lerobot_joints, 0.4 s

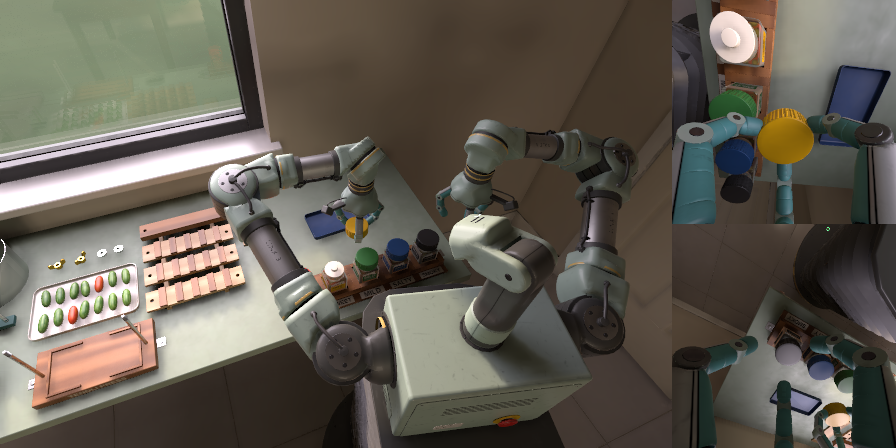R joints 107 32 -77 121 -111 126 123, 371 -116 208, 0 0 -100, -25 97 0, 66, tips 0 -41 144, 35 21 144, -36 21 144. L joints 108 33 -96 114 -109 107 98, 433 123 139, 1 0 -100, 61 79 1, 52, tips 0 35 140, 29 -16 136, -29 -16 136. Torso joints 254. Base. Camera -214 261 929, 64 -8 -76, -11 -99 1
{"right_j1.pos": 107.1, "right_j2.pos": 32.4, "right_j3.pos": -77.0, "right_j4.pos": 120.6, "right_j5.pos": -110.8, "right_j6.pos": 126.1, "right_j7.pos": 123.3, "right_grip.pos": 47, "right_thumb_x.pos": 0.0, "right_thumb_y.pos": -41.1, "right_thumb_z.pos": 143.6, "right_index_x.pos": 35.4, "right_index_y.pos": 20.6, "right_index_z.pos": 144.0, "right_middle_x.pos": -35.7, "right_middle_y.pos": 20.6, "right_middle_z.pos": 143.7, "left_j1.pos": 108.5, "left_j2.pos": 33.2, "left_j3.pos": -95.6, "left_j4.pos": 113.8, "left_j5.pos": -108.8, "left_j6.pos": 106.6, "left_j7.pos": 98.3, "left_grip.pos": 36, "left_thumb_x.pos": 0.0, "left_thumb_y.pos": 35.1, "left_thumb_z.pos": 139.8, "left_index_x.pos": 28.8, "left_index_y.pos": -16.4, "left_index_z.pos": 136.3, "left_middle_x.pos": -28.9, "left_middle_y.pos": -16.2, "left_middle_z.pos": 136.1, "t1.pos": 254.5, "forward.pos": 0.0, "left.pos": 0.0, "turn_left.pos": 0.0}

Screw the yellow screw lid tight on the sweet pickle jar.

{"right_j1.pos": 107.1, "right_j2.pos": 32.4, "right_j3.pos": -77.0, "right_j4.pos": 120.6, "right_j5.pos": -110.8, "right_j6.pos": 126.1, "right_j7.pos": 123.3, "right_grip.pos": 47, "right_thumb_x.pos": 0.0, "right_thumb_y.pos": -40.9, "right_thumb_z.pos": 144.1, "right_index_x.pos": 35.8, "right_index_y.pos": 20.7, "right_index_z.pos": 144.0, "right_middle_x.pos": -35.4, "right_middle_y.pos": 20.5, "right_middle_z.pos": 143.8, "left_j1.pos": 110.4, "left_j2.pos": 42.6, "left_j3.pos": -89.0, "left_j4.pos": 126.7, "left_j5.pos": -107.4, "left_j6.pos": 113.8, "left_j7.pos": 135.2, "left_grip.pos": 26, "left_thumb_x.pos": 0.0, "left_thumb_y.pos": 17.3, "left_thumb_z.pos": 132.0, "left_index_x.pos": 10.7, "left_index_y.pos": -5.3, "left_index_z.pos": 128.1, "left_middle_x.pos": -10.0, "left_middle_y.pos": -5.5, "left_middle_z.pos": 127.0, "t1.pos": 254.5, "forward.pos": 0.0, "left.pos": -0.1, "turn_left.pos": 0.0}
